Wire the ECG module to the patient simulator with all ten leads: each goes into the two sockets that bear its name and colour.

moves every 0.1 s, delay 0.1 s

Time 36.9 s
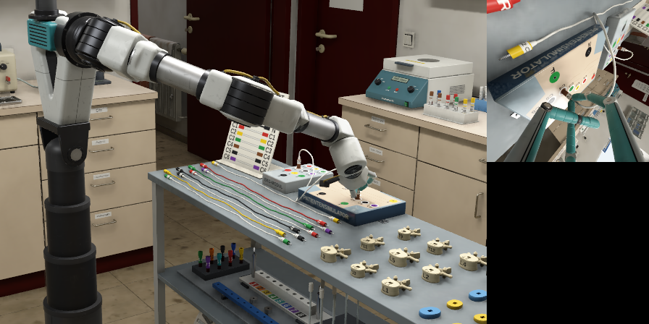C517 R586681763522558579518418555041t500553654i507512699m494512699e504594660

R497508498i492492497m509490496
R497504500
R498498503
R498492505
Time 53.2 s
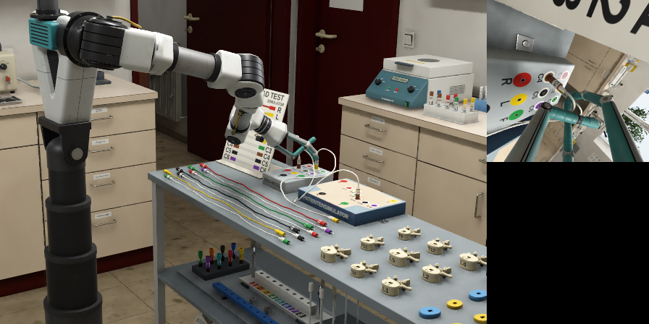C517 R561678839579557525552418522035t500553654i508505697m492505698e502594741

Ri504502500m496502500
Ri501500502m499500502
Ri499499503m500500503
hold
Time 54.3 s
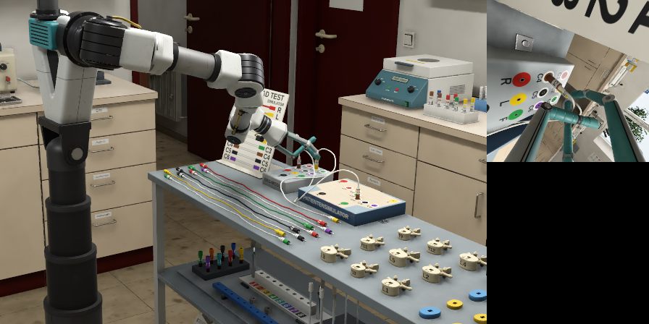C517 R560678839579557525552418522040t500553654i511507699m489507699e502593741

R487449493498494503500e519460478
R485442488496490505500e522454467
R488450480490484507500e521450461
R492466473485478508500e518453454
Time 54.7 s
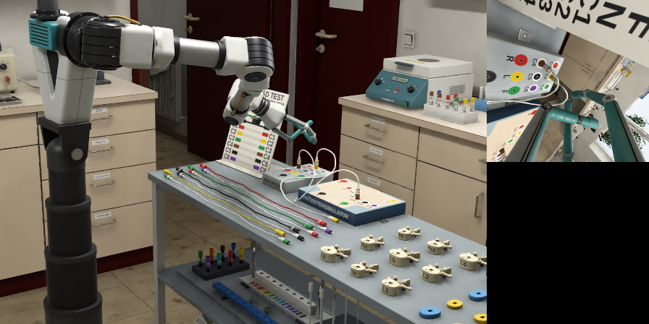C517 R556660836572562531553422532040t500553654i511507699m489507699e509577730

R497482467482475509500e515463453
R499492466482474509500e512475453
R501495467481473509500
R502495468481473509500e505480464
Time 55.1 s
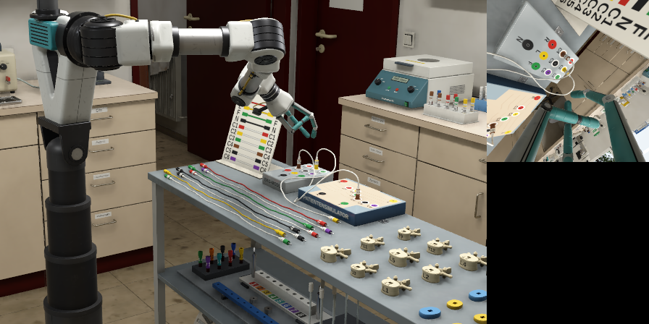C517 R554657824555576535545438564040t500553654i511507699m489507700e514566714

R502495468481473509500e502480472
R500497468481473509500e501482479
R501496469481473509500e499478488
R501495469480473508500
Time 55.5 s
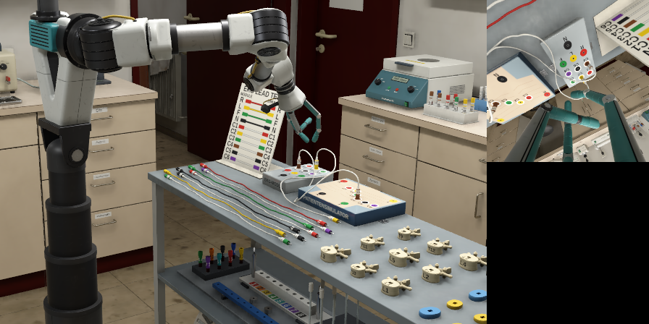C517 R554657812535588531525459588040t500553654i511507699m489507700e514558705

R501497470480473508500
R500498470480473508500
R499498470480473508500
R498499469480473507500
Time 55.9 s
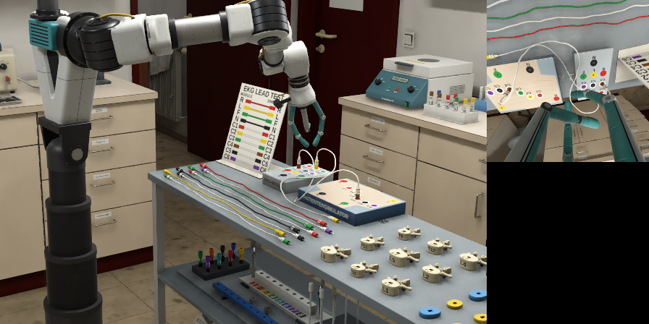C517 R554657800518597518497482598040t500553654i511507699m489507700e514553706

R498501469480473505500
R498504468480472502500e499500511
R498507468481472499500e499498510
R497509467481472496500e500503502
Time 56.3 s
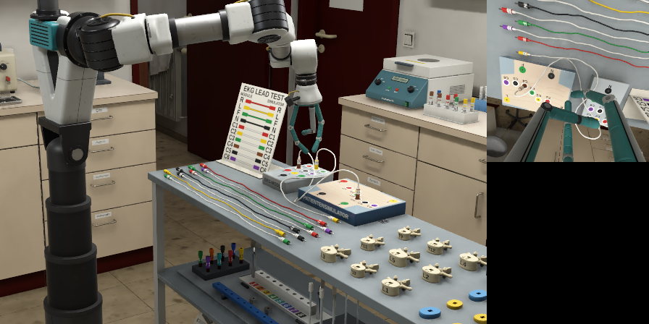C517 R553659788511599499464505593040t500553654i511507699m489507700e513552708

R495511467482472492500e502509493
R494514466483472490500e504517485
R495515467485472488500e504520477
R495516467486473487500e504525474
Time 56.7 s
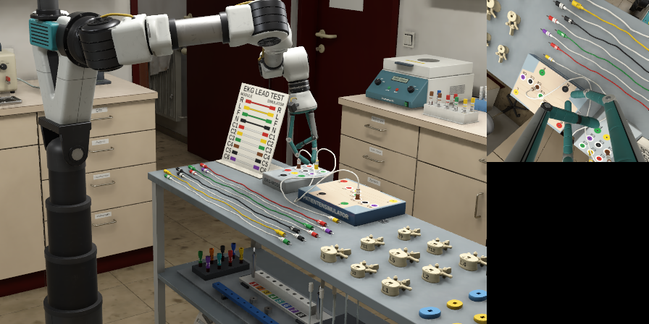C517 R553663775524596485437528572040t500553654i511507699m489507700e514557704

R494518467487473486500e503525472
R494518467487472485500e502528468
R494519467487472485500
R495521467487473486500
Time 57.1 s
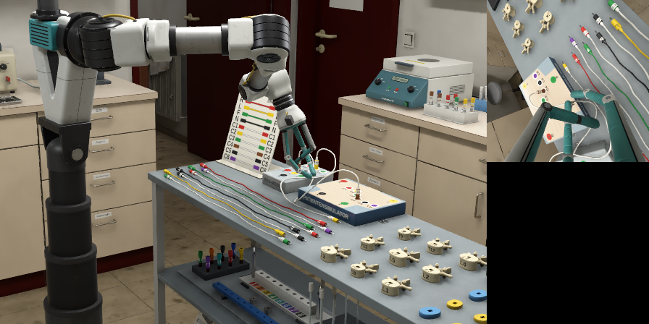C517 R553669764544588482425547546040t500553654i511507699m489507700e515563696

R500527472490478489500e496541468
R505534478493484492500e495548472
R509535485496491495500e494546479
R510529492e496529492
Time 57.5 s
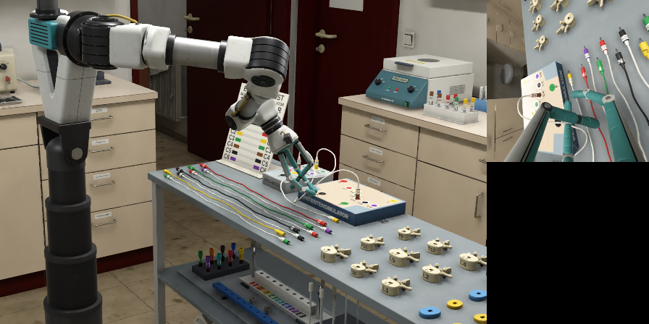C517 R555679755558580485423560520040t500553654i511507699m489507700e514575686

R506518498e498515499
R502509500
hold
hold
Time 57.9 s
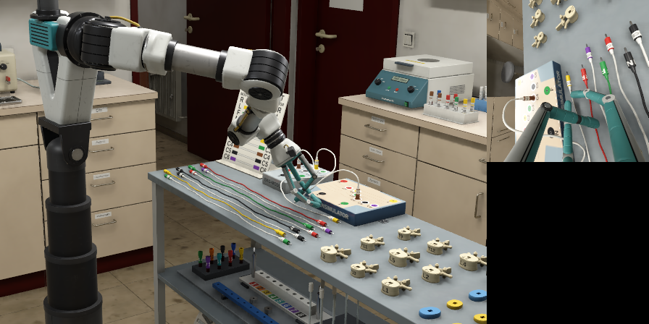C517 R558686754560579486423562518040t500553654i511507699m489507700e513583685

R499499500
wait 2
R503503499500501500500
R508508499
R512513498500502499500
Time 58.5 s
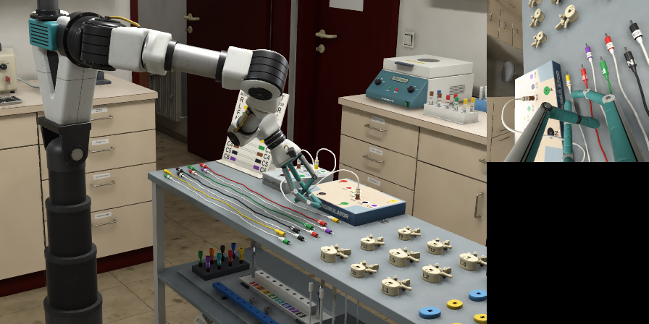C517 R558686754560579486423562518040t500553654i511507699m489507700e513583685

R513515498500502499500
R510515497500502500500
R505512497
R498508496
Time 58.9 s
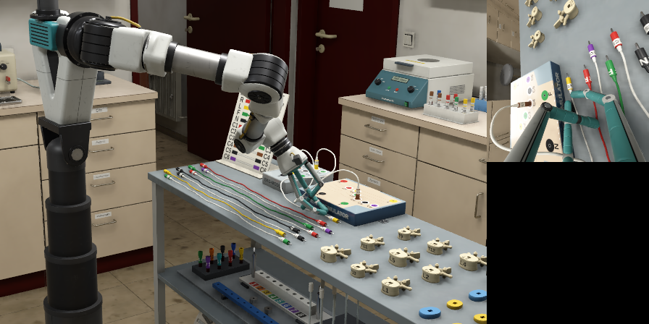C517 R563691753560579484424562520040t500553654i511507699m489507700e513586687

R493504495
R490501493
R488500492
R487500492i501501501
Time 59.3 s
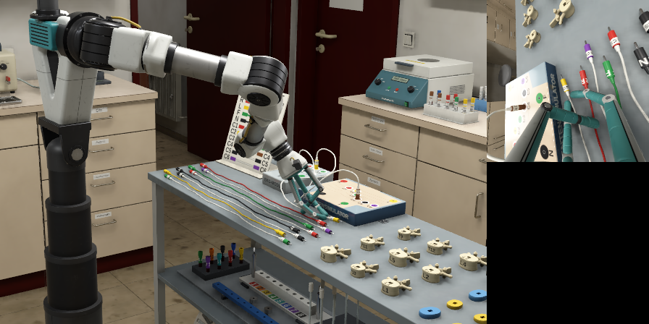C517 R561694751560579484424562520039t500553654i511506699m489506699e513587686

R488498492i502501501m500503500
R490492495500502500500i503502502m500504501
R494486498500504500500i503503502m500505501
R497484503500510499500i501501500m499502500
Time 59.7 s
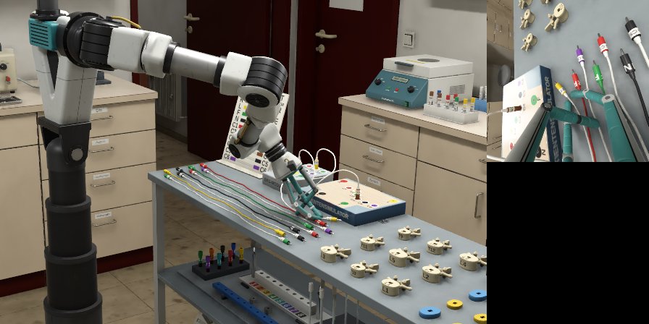C517 R558693748559579483424562521042t500553654i513507701m489508700e512586683

R498486505500516499500i499500499m500498500e503497518
R498489507500520500500i498499499e503500525
R498490507500522500500m500498500e503499528
R498491507500521500500e502501527
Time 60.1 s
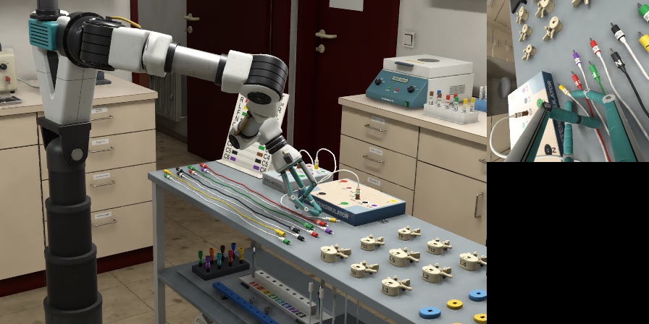C517 R557689749555579473430562535041t500553654i512507700m489508700e513586691

R498491506500520500500
R498493505500516500500
R498495503500512500500
R498497502500507500500
